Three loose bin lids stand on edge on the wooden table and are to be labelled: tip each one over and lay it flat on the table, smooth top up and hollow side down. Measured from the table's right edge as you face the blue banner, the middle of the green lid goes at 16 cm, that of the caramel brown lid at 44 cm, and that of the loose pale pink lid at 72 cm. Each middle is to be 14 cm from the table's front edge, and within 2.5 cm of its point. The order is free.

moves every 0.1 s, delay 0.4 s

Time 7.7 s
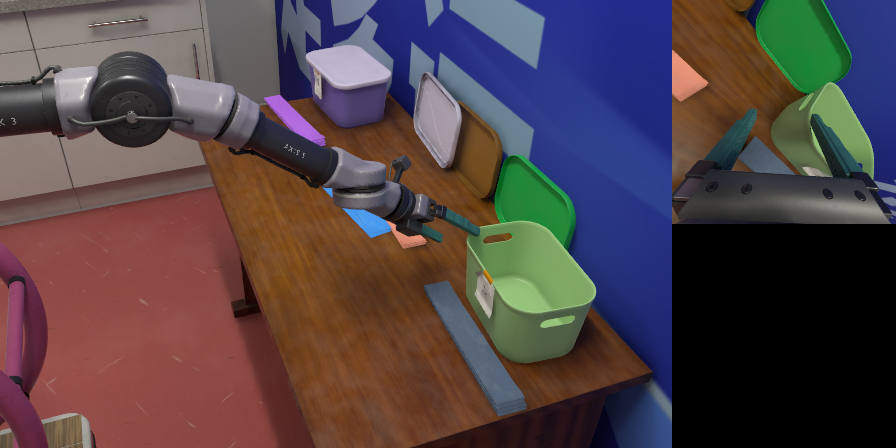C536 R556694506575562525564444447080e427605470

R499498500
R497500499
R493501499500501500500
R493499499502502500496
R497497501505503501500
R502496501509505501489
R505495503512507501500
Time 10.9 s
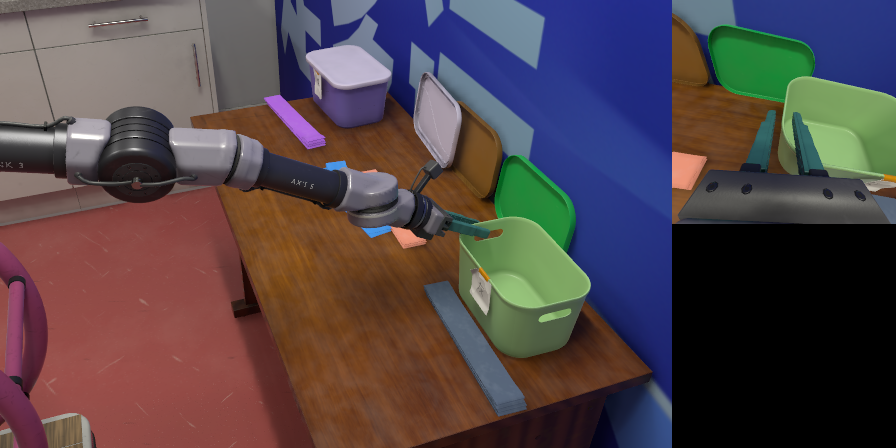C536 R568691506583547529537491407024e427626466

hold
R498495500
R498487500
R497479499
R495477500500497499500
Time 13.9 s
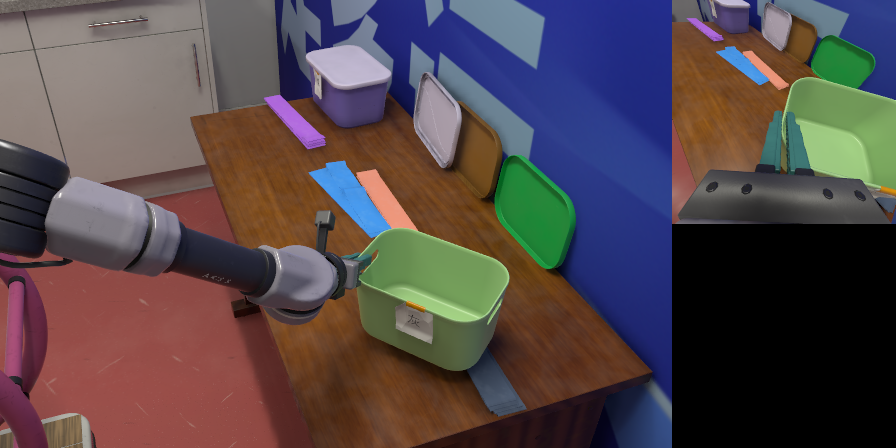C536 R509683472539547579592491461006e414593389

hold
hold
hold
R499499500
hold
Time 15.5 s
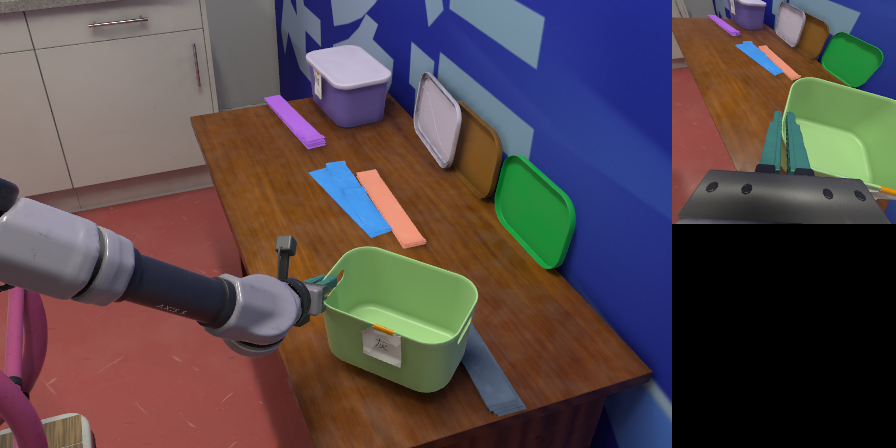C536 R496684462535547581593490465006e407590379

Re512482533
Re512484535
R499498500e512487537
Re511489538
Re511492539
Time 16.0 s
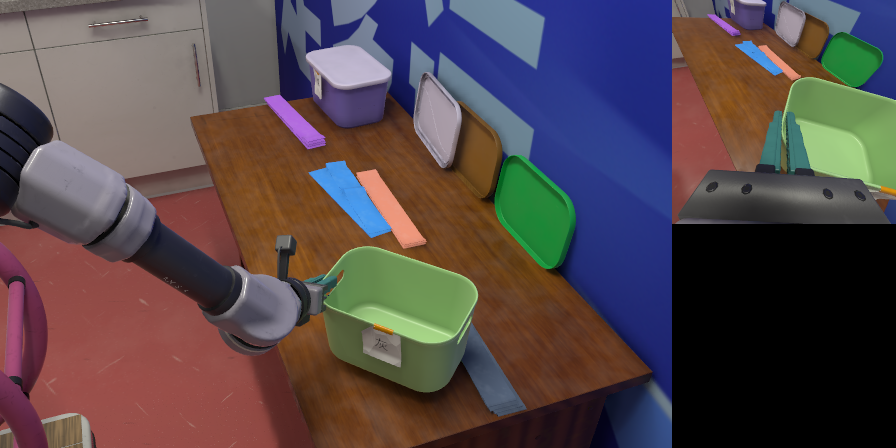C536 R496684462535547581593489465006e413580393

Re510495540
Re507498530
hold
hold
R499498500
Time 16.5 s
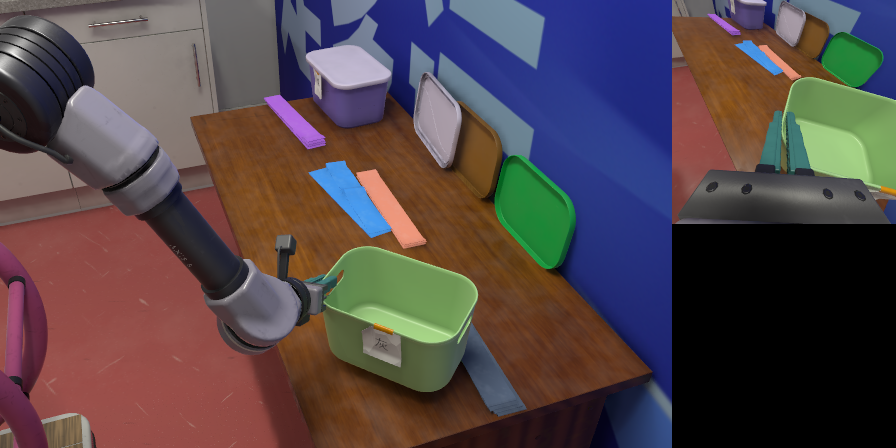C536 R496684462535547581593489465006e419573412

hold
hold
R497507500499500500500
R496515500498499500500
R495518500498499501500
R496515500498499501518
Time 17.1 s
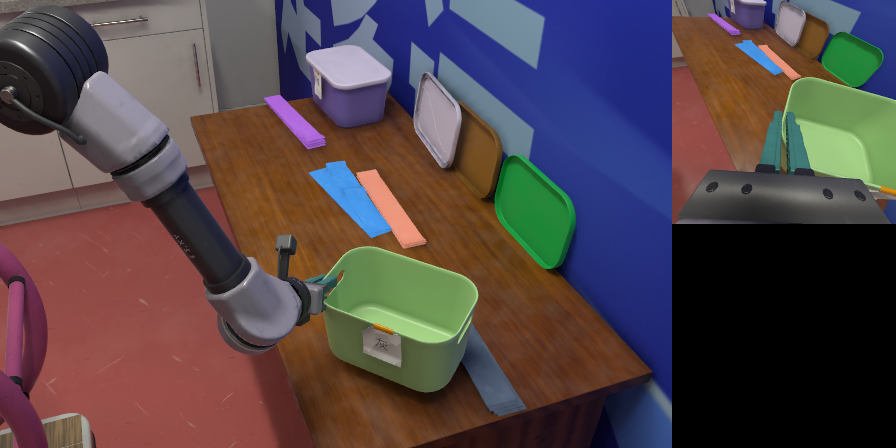C536 R496684462535547581593490465006e421572419

R497509500
R498503501499500500500
R498502500
hold
hold
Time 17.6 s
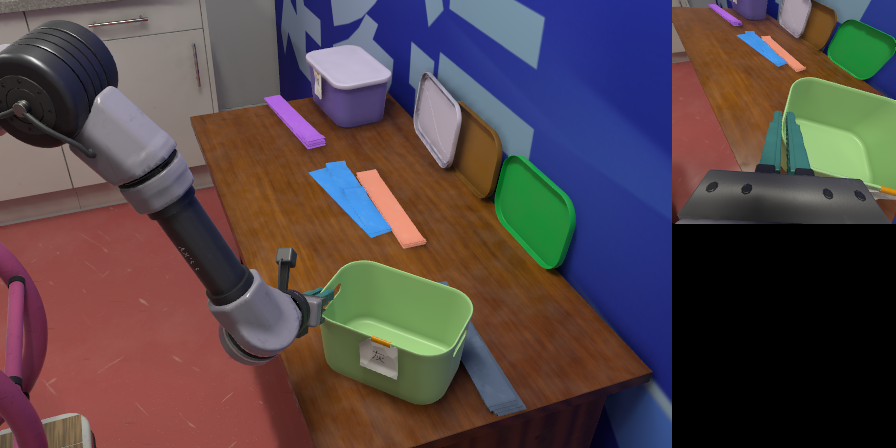C536 R495691462533550580594491467006e423577420

R499496500
R498487498
R496477495
R496471493499502501500
R496472493499504503500
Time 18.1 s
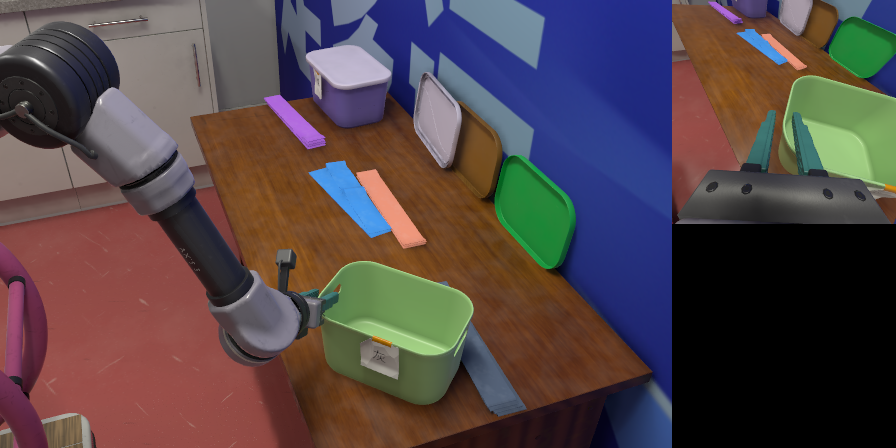C536 R494692462533551580594491467024e423577421

R498481495499508506500
R500492496498513509500
R501497497498515511500
R501497496498516511503
R501498495498517510500
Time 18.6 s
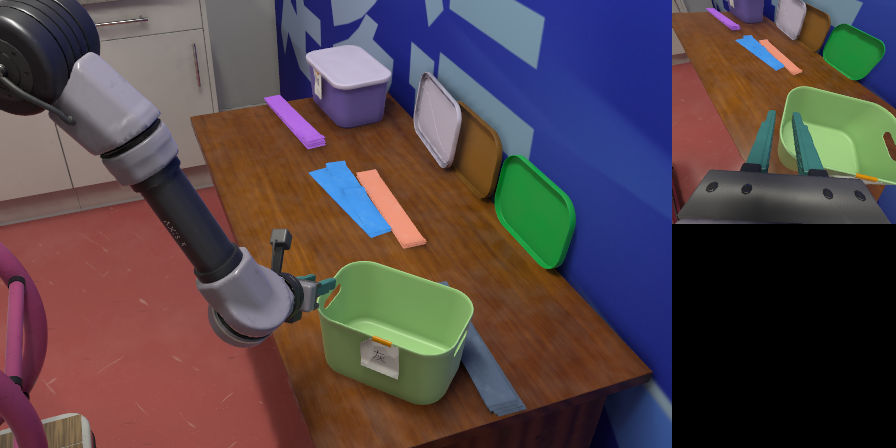C536 R493681459535552578593493463024e419567421

R500497496498517510500
R500497495498517509500
R501498495498518509500
R501498495498518508500
R501498495498518507500
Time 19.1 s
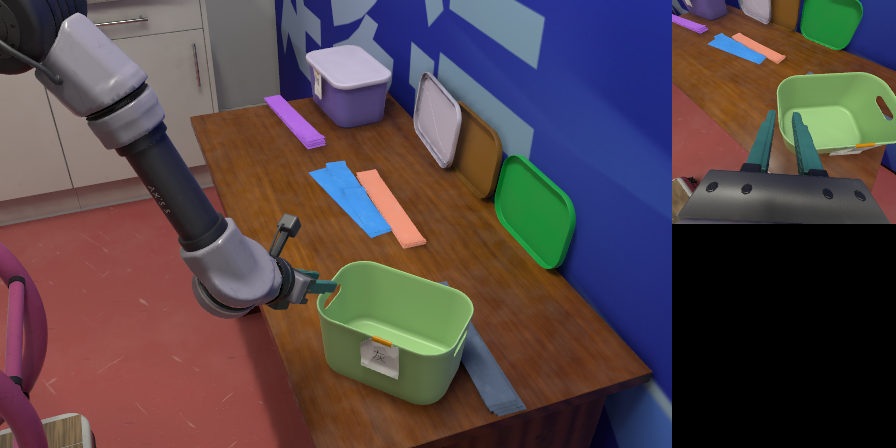C536 R494680457545562565578508438024e416558426

R500498495499519506500
R500498495499519505500
R500497495499519505500
R501497494499520504500
R501498494499520503500
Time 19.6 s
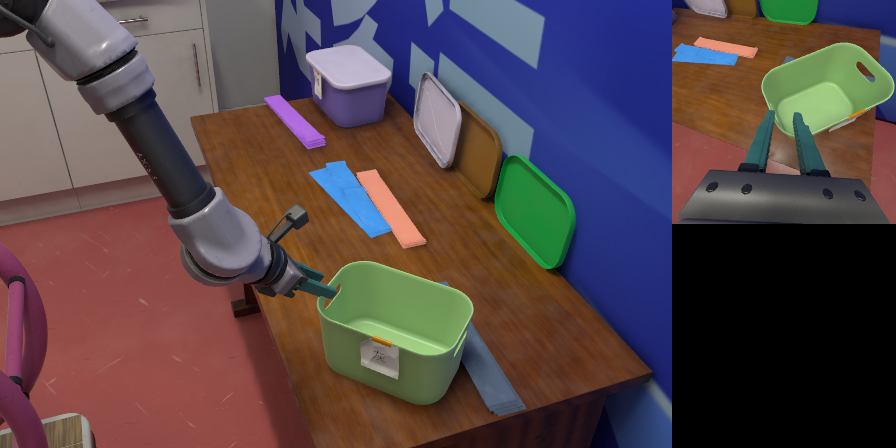C536 R495680454552570549556516419027e413551433

R500498494499519502503
R500497494499520501500
R501498494498520499500
R501499494498520498500
R501498493497519497500
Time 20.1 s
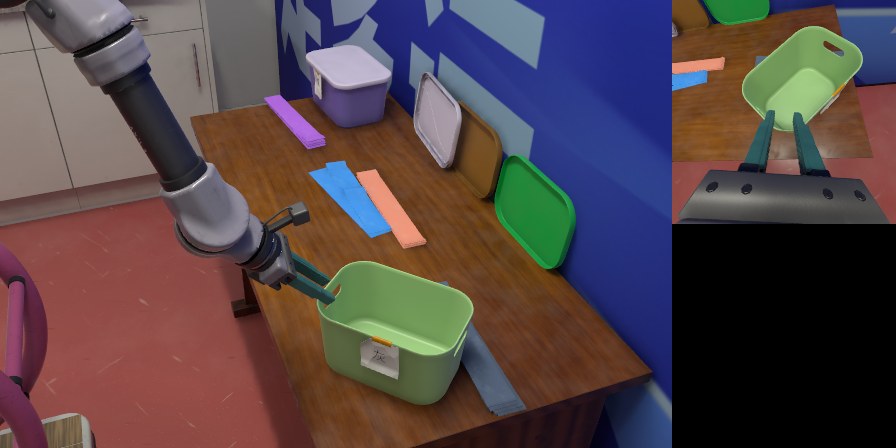C536 R496680450560575526519518404027e411547442

R501497492497519496500
R500498493496519494500
R500498493495518492500
R501497493494517491500
R501497492493515489500
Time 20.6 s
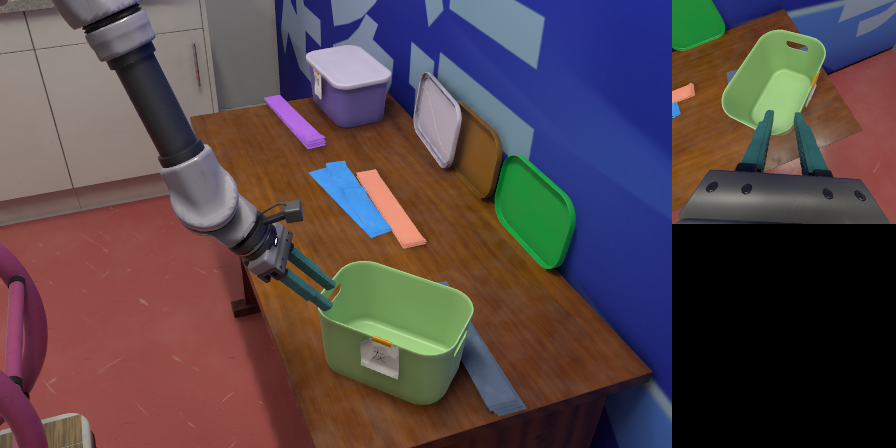C536 R497679447567574502485516402030e410547461

R501497493492513488503
R501497494492510488500
R501497495492507489500
R500498496493505491500
R500497498495503493500
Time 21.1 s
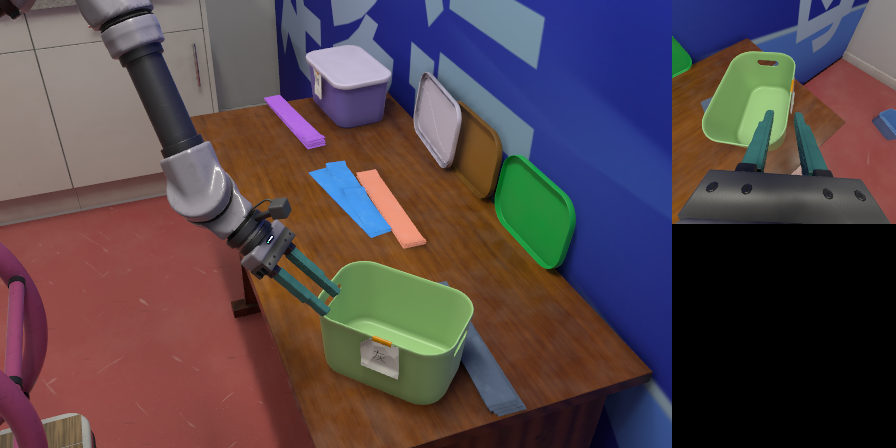C536 R497679443574563475459512409030e406558491

hold
hold
hold
hold
R505506499500501500497
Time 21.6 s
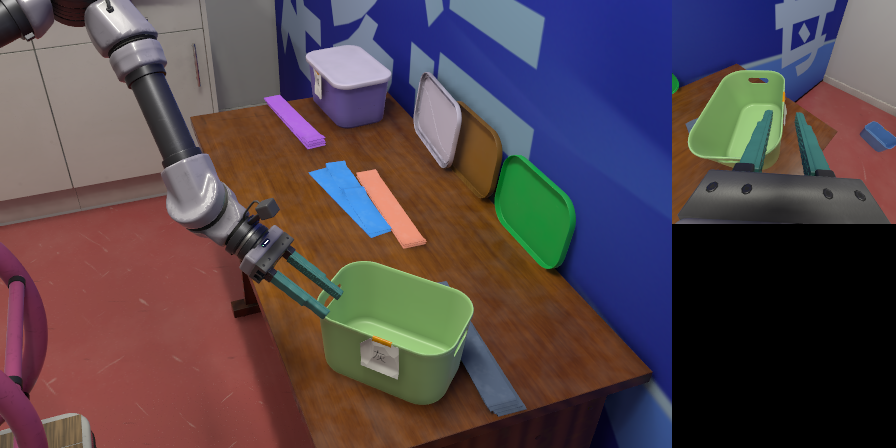C536 R498678441579547461452509413033e400577512

R511513497500501500495e509517497
R513516496e510520496
R511515496e509518496
R508515497500500500495e508517497
R505514497500500500496e507516497
R504513497e506515497
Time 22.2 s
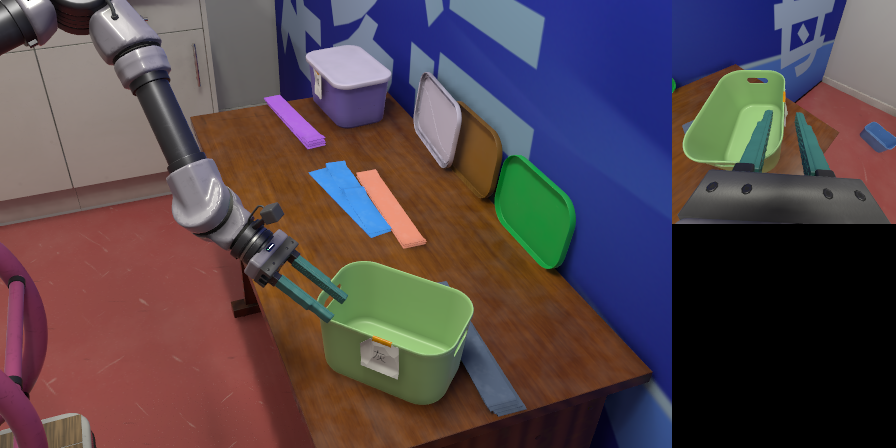C536 R500681440579547460451509413033e401582513

R504511498e505513497
R501507498e503508498
Re501503499
Re500500500
R499498501500500499476e500500500
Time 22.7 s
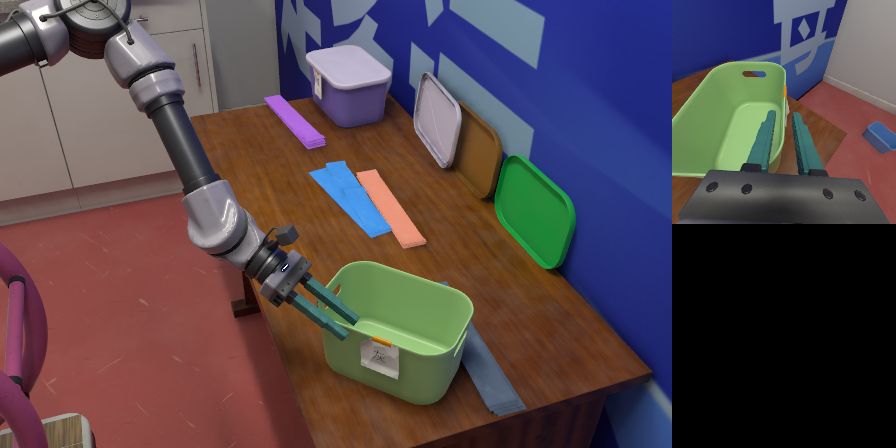C536 R505689438579547460451509413024e405590511

hold
hold
hold
R499499500
R499499500500500500500
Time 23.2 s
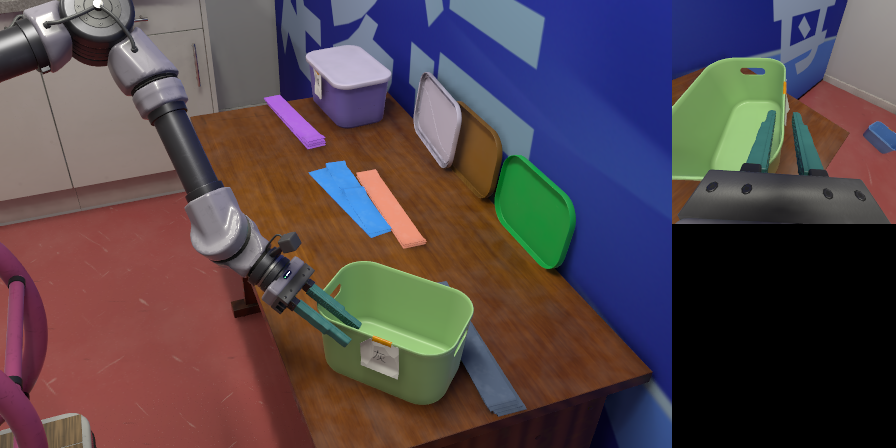C536 R506691438579547460451509413024e406592511

R499498500
R500491502
R500484504
R500478505
R500478505
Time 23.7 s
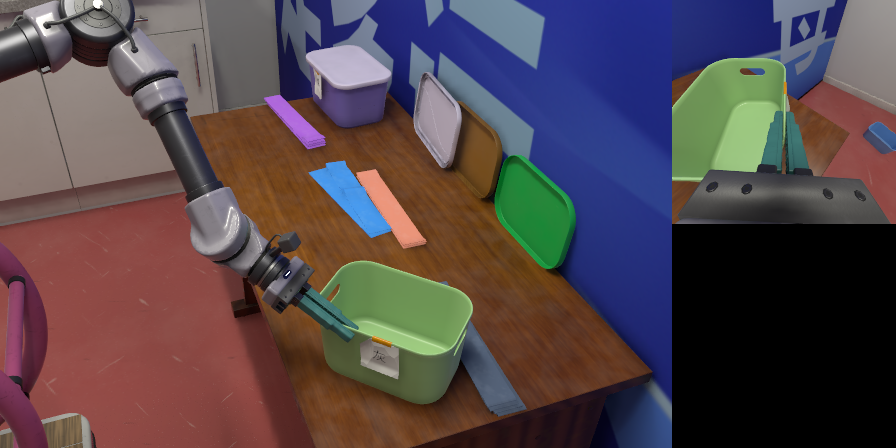C536 R506691438579546460451509413004e406593511

R500481505
R499485504
R499491502e498493499
Re500496498
hold
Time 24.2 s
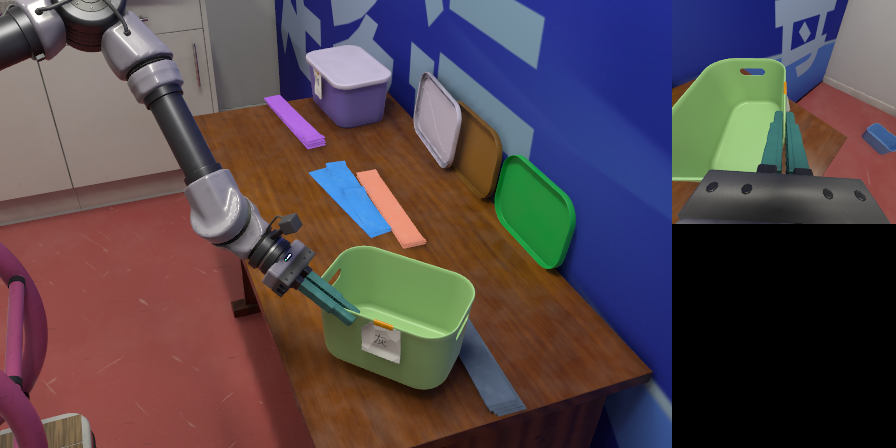C536 R506683440579547460451508413004e404587512

hold
hold
R504494509501499499500
R509490520501497499500
R514486532501495499500
R517486538501494500500
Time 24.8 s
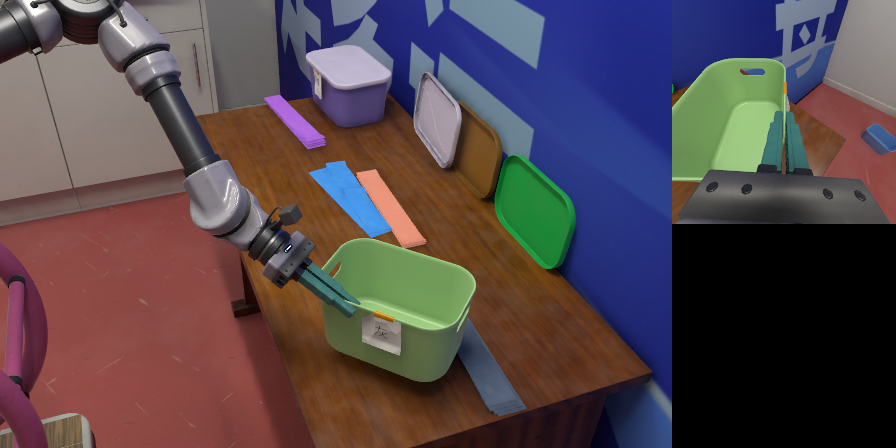C536 R506681441579547460451508413004e403584512

R521487545501493500500
R523489548500492500500
R523493550500492499500e495505507
R523496550499492499500
R523501550499491500500
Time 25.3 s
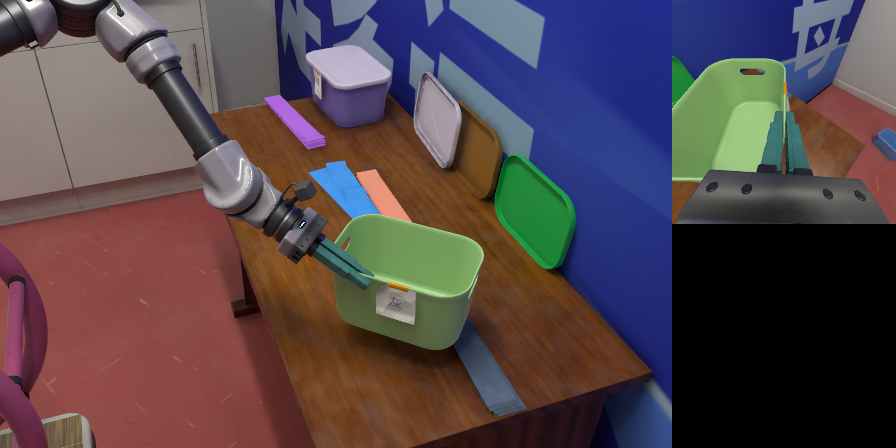C536 R513676454581548466457509410004e400582514

R523505550499491500500
R522509548499492500500
R522511547499492500500
R528512538500494500500
R534513528500496499500
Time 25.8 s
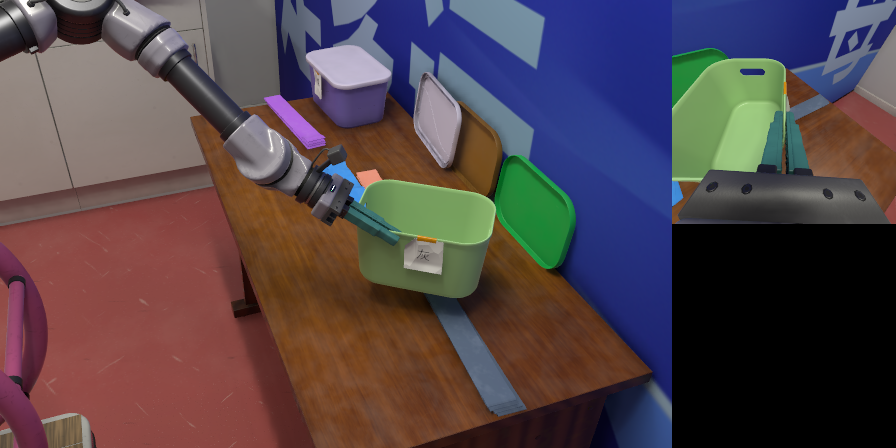C536 R526675480585548478471507405004e398586518

R534512519
R531509514501499499500
R524505508
R517504506
R508501504
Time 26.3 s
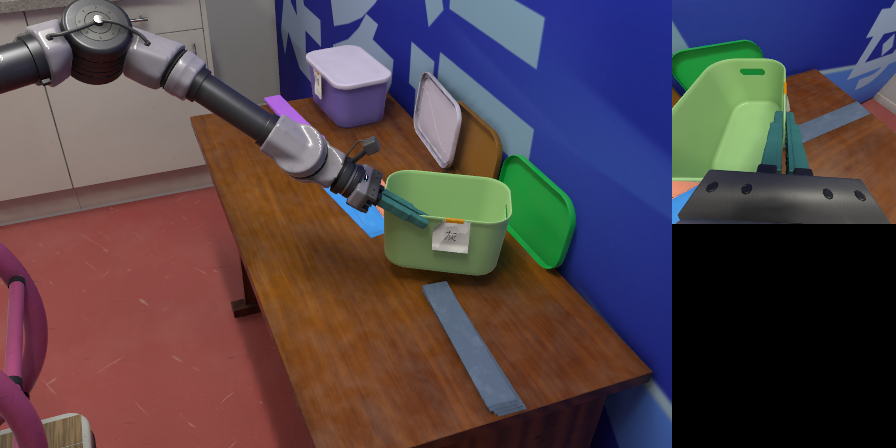C536 R542683500586548485480505402004e401603518

hold
hold
hold
hold
hold
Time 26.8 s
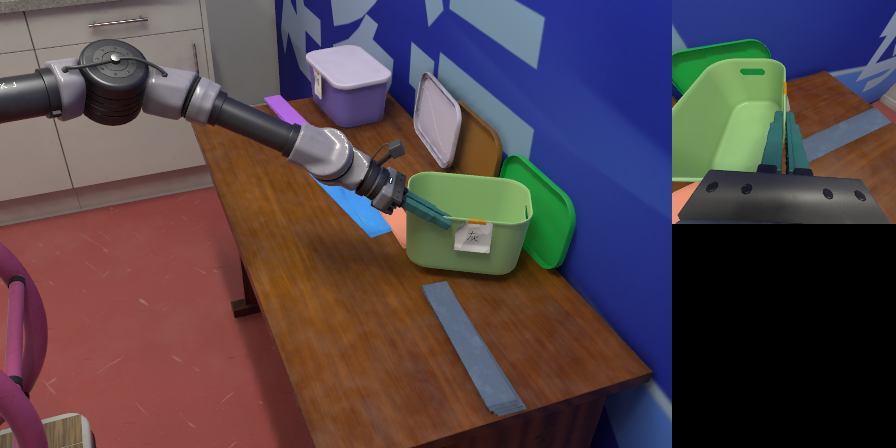C536 R551686504587548486481506402004e406618511

R500497499
hold
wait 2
R499497500
hold
R501497501500500500500
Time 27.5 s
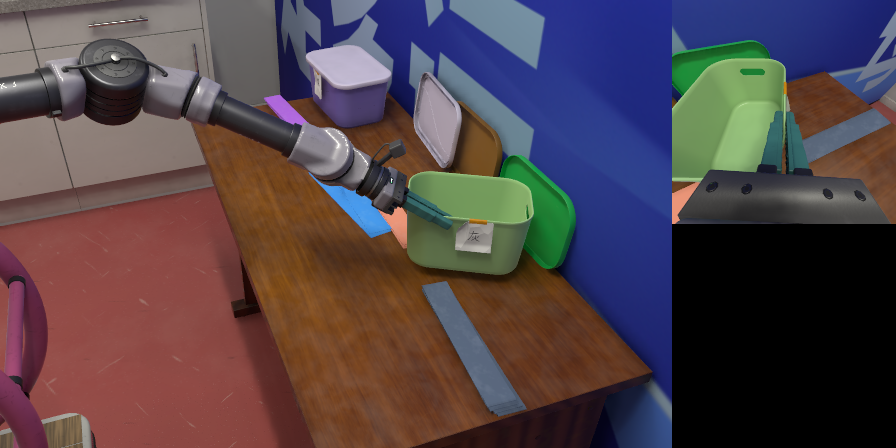C536 R552686504587548486481506402004e407618511

R504498502
R505498502
R504499502501499500500
R504498502
R505497501
R505499502500500500500
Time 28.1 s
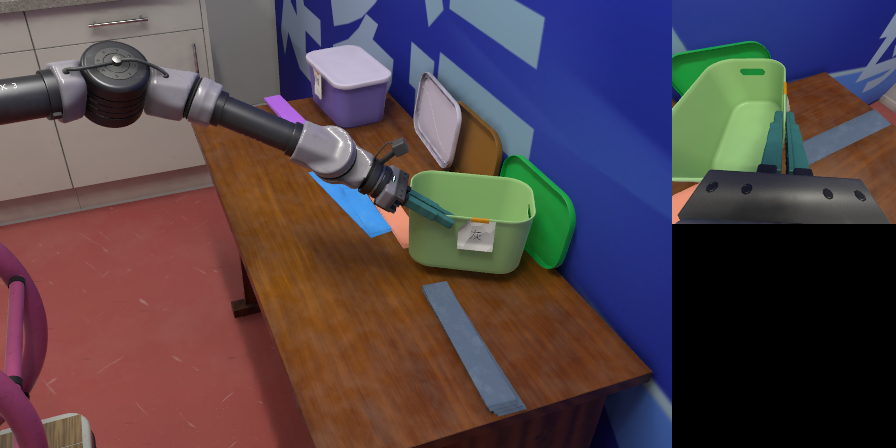C536 R553686504586548486481506402004e407618510

R505498502500499500500
R505498502
R505498501
R504498502500500500500
R504498502
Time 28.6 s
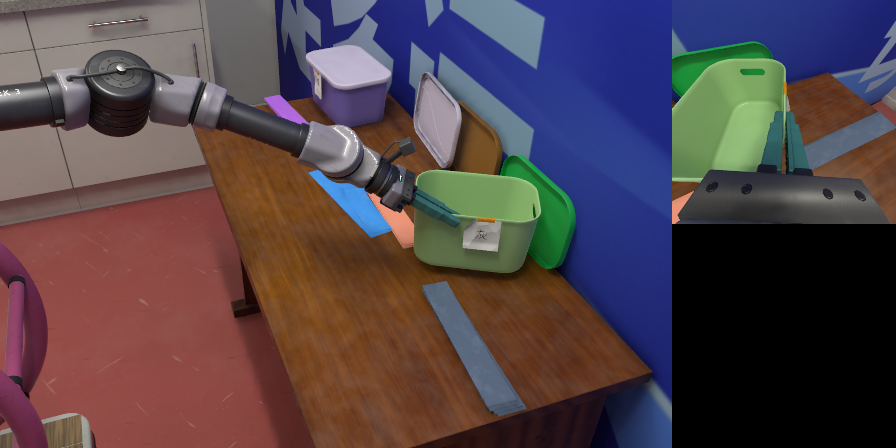C536 R556686505586549486481506402004e410621506

R504497502
R503498501501499500500
R502498502
R502498501
R502498501
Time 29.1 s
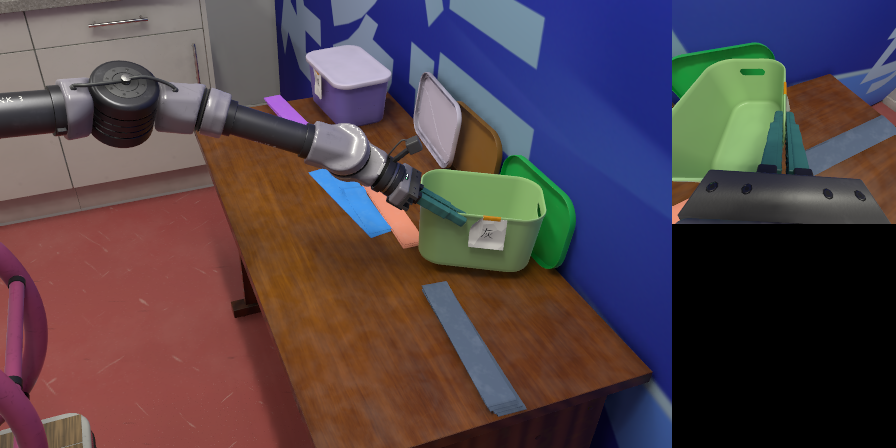C536 R559686506586550487482505402004e412623502

R502498500
R501498501
R498497501
R498497501
hold
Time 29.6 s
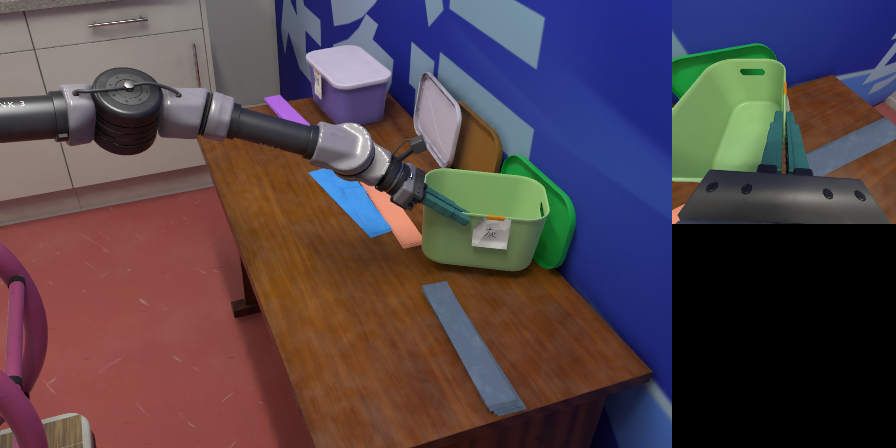C536 R560686506586550488483505402004e414625499

hold
hold
hold
R498494501500501500500
R497489501
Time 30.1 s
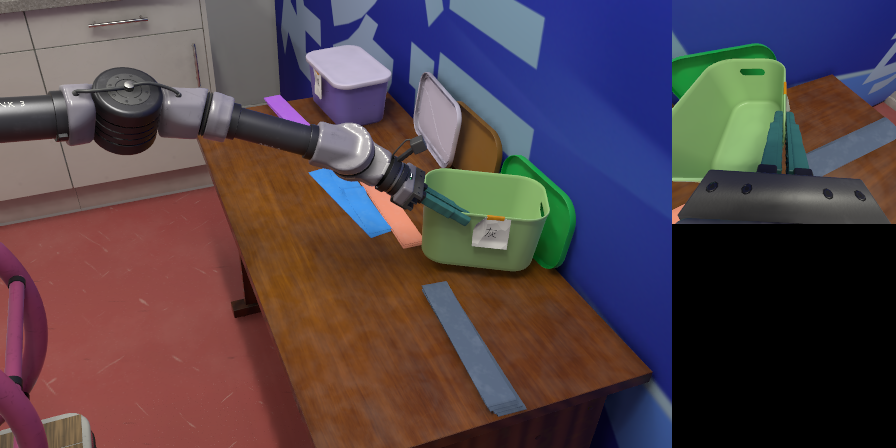C536 R560686506586550488483505402004e414625499

R498486502500501499500
R499486500
R499486500
R498486500501500498500
R496491499502500497500
R493493498502500495500
R488498495503500492500
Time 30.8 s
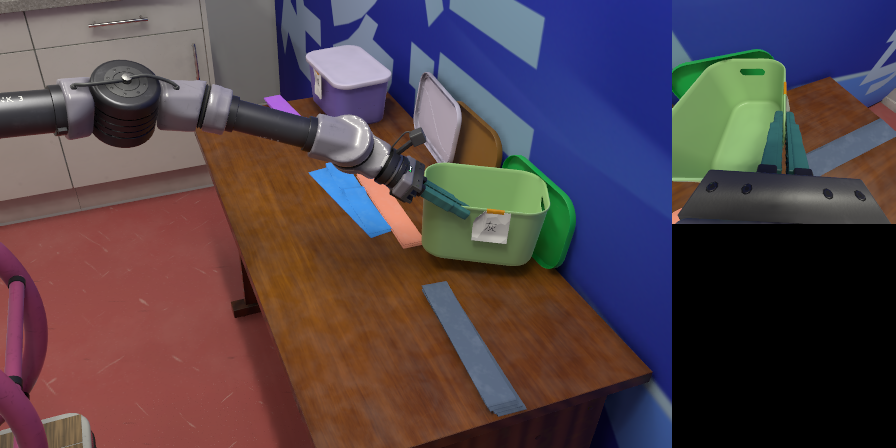C536 R560682507586550486481505402004e413622501

R481503494504500490500
R475506491504501490500
R469506489504501490500
R465506487503500491500
R464504486503500492500e476500524
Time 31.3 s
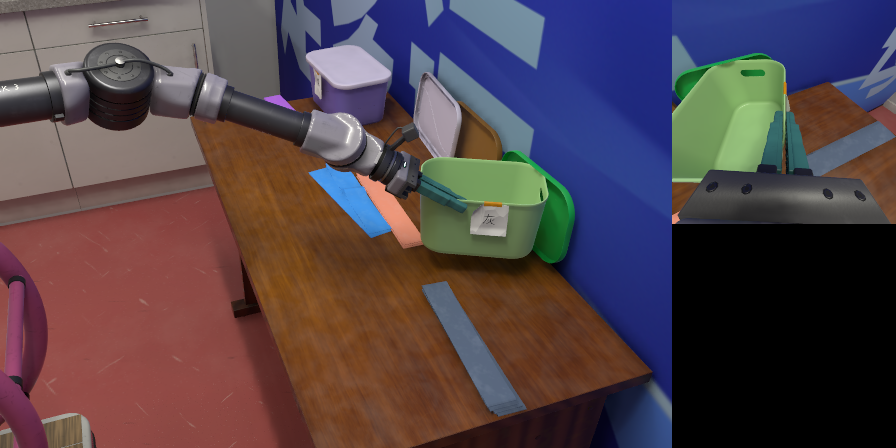C536 R557679506589545488482509402004e409618508

R467502487502501494500
R471501488502501496500
R478500491
R485499494
R493498497500500499500
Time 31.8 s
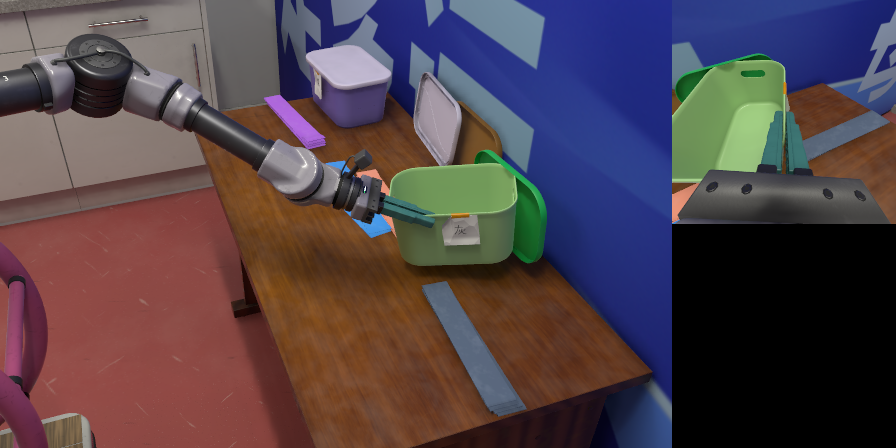C536 R541683500595530490485517403004e396619523

hold
R499497500
hold
R499497499
R497498489
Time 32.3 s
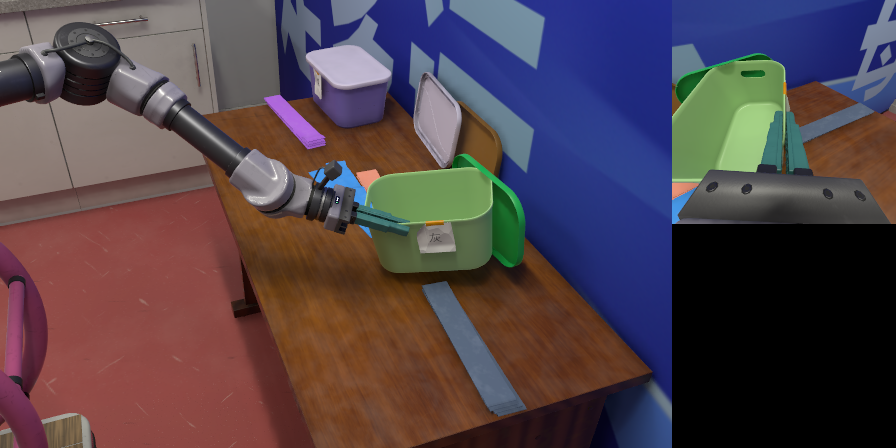C536 R531683496596528490484519403004e390617528

R493497478
R489497465502500499500
R487497456e514481489
R485497449502501499500e517482485
R484497447
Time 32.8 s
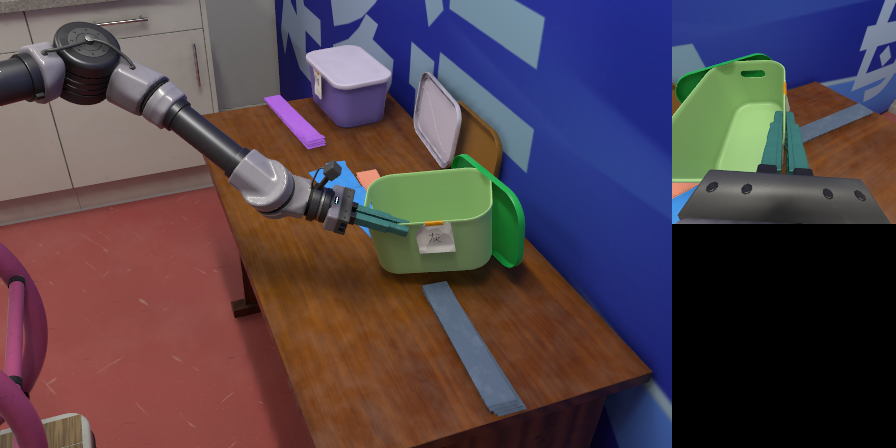C536 R531683495596528490484519403004e391616528

R484497446502501499500
R484497446
R484496447
R484497447501501499500e520492476
R482497447502501499500e521492474
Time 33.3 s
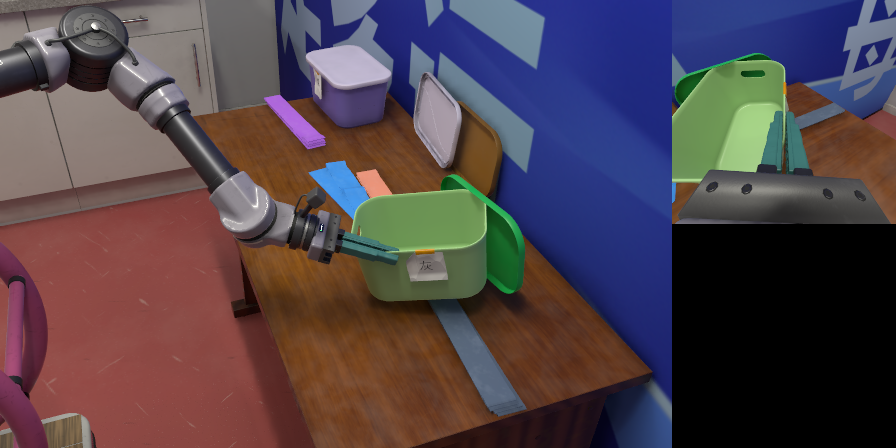C536 R525683475596528491485521403004e398607521

R479498449e519496475
R470502456501500500500e514500482
R462505463
R454508471500500500500
R451510478500501501500
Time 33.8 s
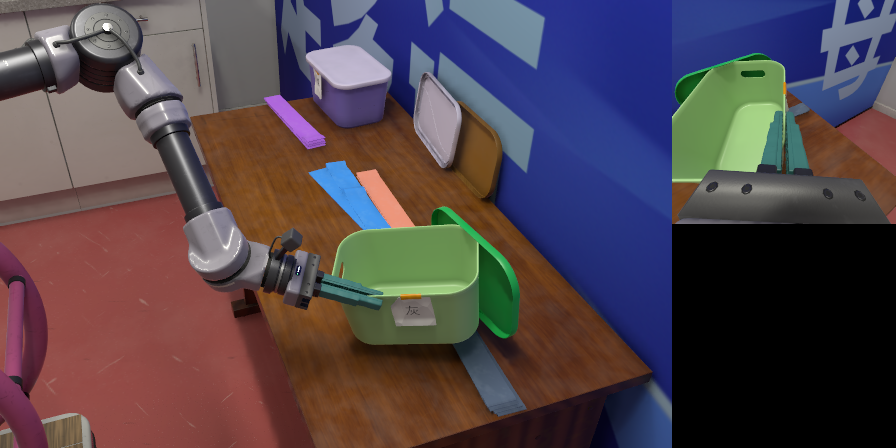C536 R516682445596528490484523404004e408603510

R452510483
R456509485
R460507486500500500500e505507492
R461506487
R461503486500500500500
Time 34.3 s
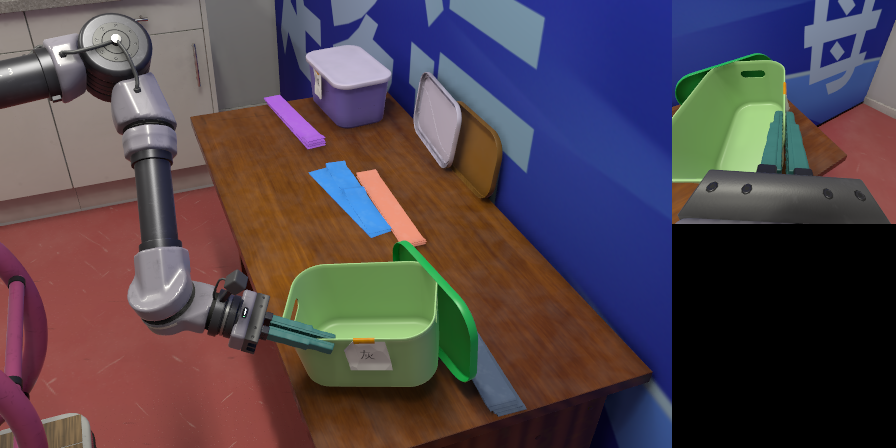C536 R495686427595530491483523404004e412605504

R460501486500500501500
R460498486499500502500
R463495487498500504500
R472490490497500509500
R481485493495500513500
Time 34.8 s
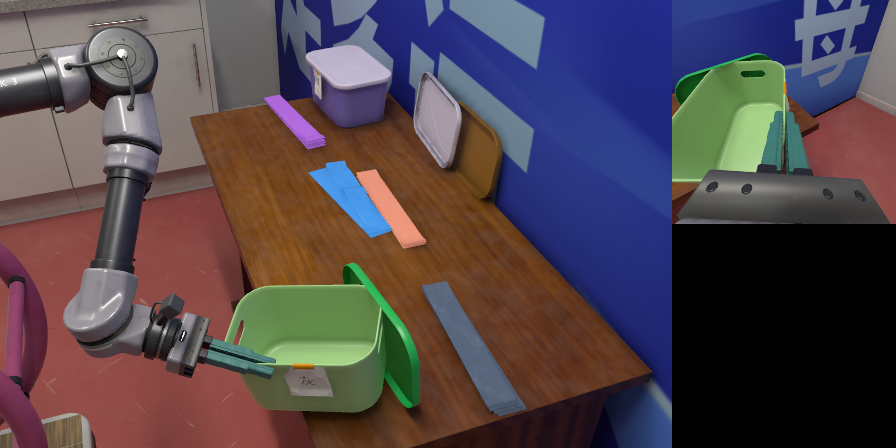C536 R474691419595531490483522404004e415609500

R486480496493501516500e486472521
R488478496493501517500e483471523
R488478496494500517500e482473521
R486482495494500516500e485479517
R479499493495501512500
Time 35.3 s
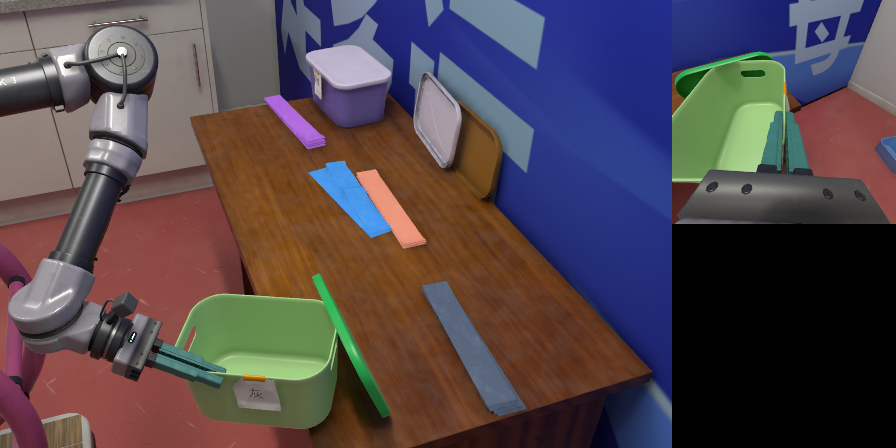C536 R458688414589543489481514403004e414606500

R473517491497501508500
R475529491
R479532493
R485533495
R489532497501499499500
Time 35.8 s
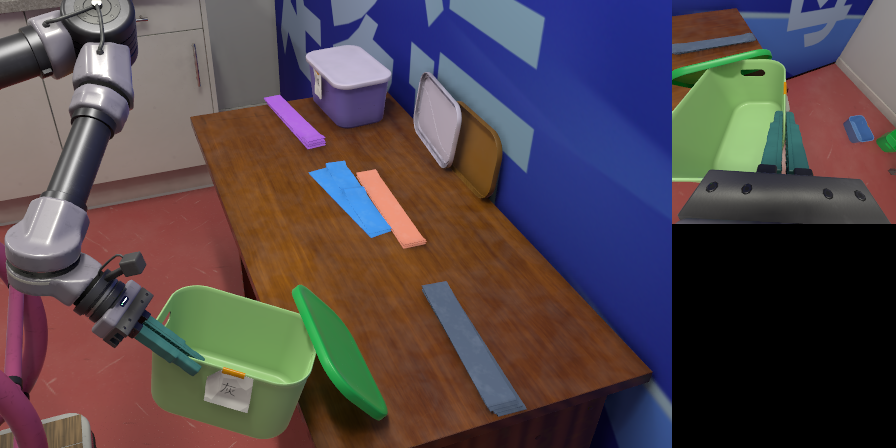C536 R450681411573566482479497402004e407596510

R493529498
R495525499
R496523500
R495522500500500500500
R492518498499500502500
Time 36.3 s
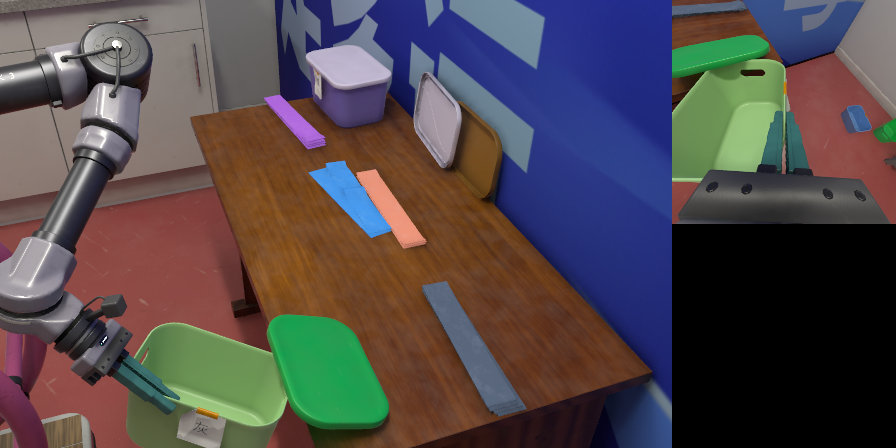C536 R440698408571568481479495402004e412610504

R488510496499500504500
R482496494499500506500
R479484493498500507500
R481479494498501506500
R487483496498501504500
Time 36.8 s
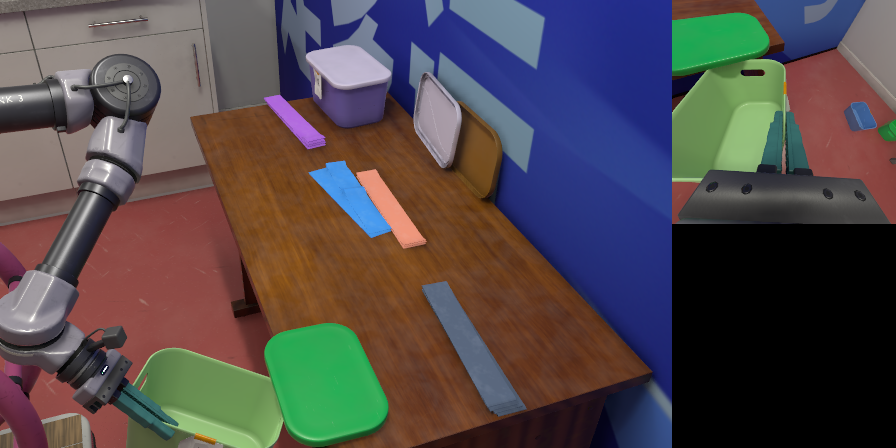C536 R438711407570569481479494402004e412621502

R493489498499500502500
hold
hold
hold
hold
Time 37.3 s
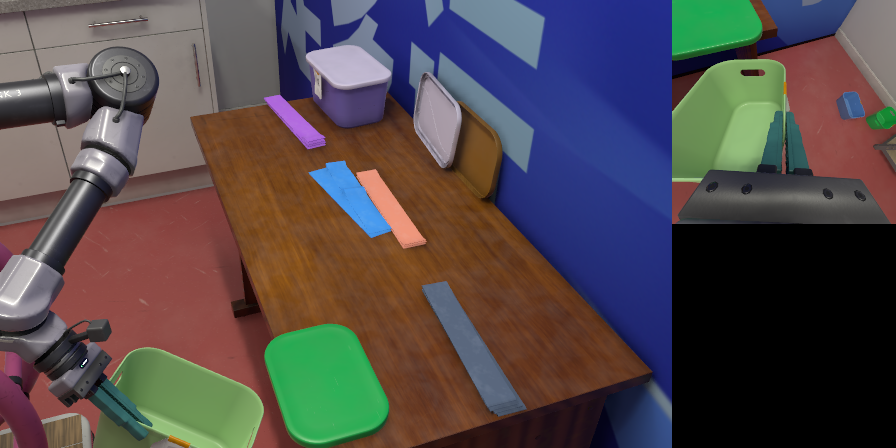C536 R429705404562575478479489403004e412617503

hold
R500499501
hold
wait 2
R499487501500500501500
R500474501499500502500
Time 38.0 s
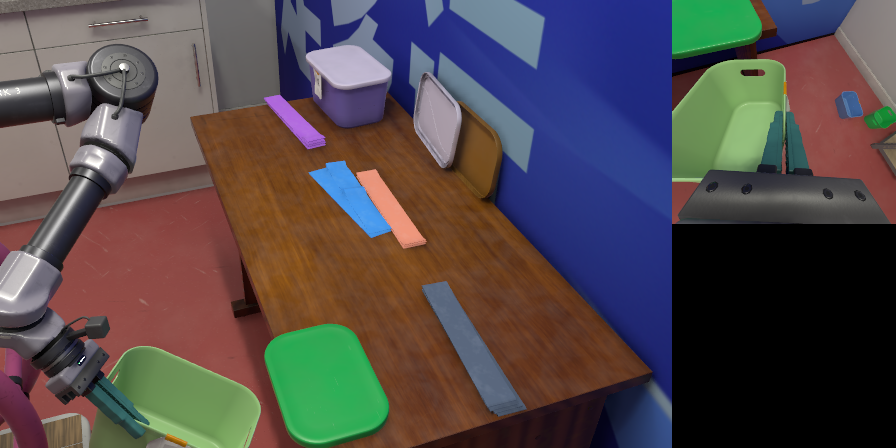C536 R429705404562576478480489403004e412617503

R501461501499500503500e493471512
R504453501499500503500
R513449505499500502500
R521449508
R528450511
R531453511501500497500e481466515
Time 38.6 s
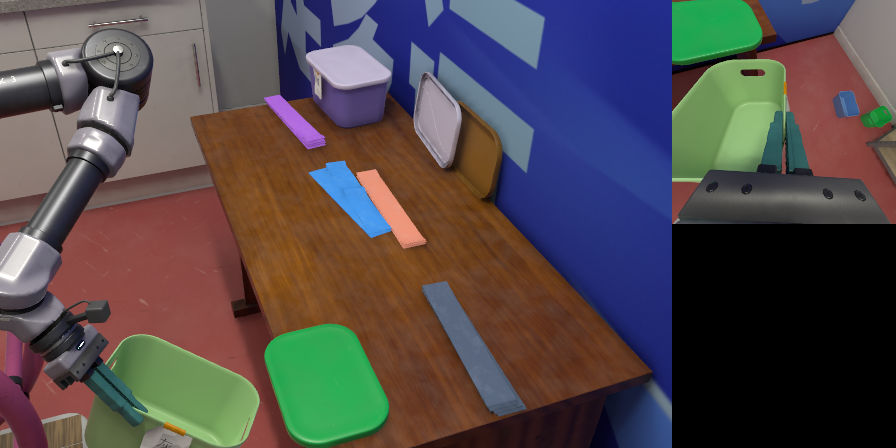C536 R430696404559577478481487403004e411610506

R538463514502500494500
R545474517503500492500
R550484523504499490500
R548492530504498489500e490502511
R539499540504496491500
